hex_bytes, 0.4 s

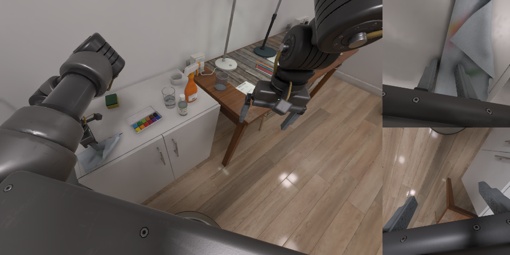R 213 330 275, 0 100 0, -97 0 24, 110. L -452 601 351, 0 100 0, 64 0 -77, 32. Base. Camera 617, 0 79 61, 100 0 0

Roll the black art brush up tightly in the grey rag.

8008008008008008000008037FD821800800800C2D800800800
